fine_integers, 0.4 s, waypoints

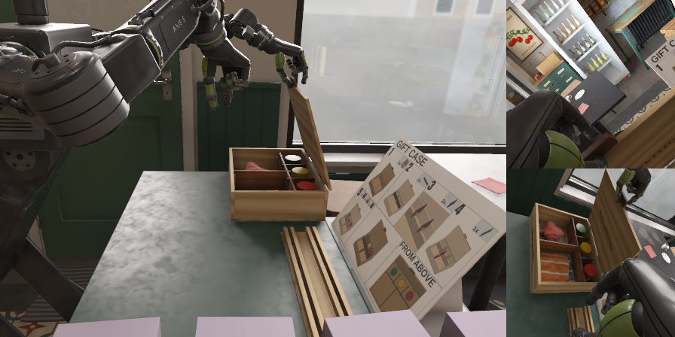R 424 -116 1171, -1 0 -100, 57 82 0, 17, tips 15 24 124, 15 69 125, 6 43 74, -10 40 66, -21 39 59. L 643 199 1163, 33 -6 -94, -93 17 -33, 13, tips 15 -27 124, 15 -66 125, 6 -43 74, -10 -40 66, -22 -39 59. Base. Camera 423 -901 1347, 9 92 -38, 100 -8 4
42353,-11630,117112,-9413,-29887,4,1741,1516,2404,12407,1528,6946,12535,637,4344,7403,-975,4026,6563,-2110,3940,5927,64325,19868,116350,-18537,22320,-3820,1290,1486,-2681,12447,1481,-6593,12539,645,-4348,7435,-980,-4042,6630,-2168,-3942,5926,0,0,0

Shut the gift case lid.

42344,-11633,117126,-9413,-29885,18,1748,1497,2485,12405,1482,6963,12529,631,4363,7378,-984,4049,6527,-2116,3902,5930,61079,19806,115012,-17848,22611,-4183,1254,1473,-2728,12439,1442,-6632,12518,638,-4346,7442,-981,-4042,6635,-2123,-3951,5880,10,2,-1
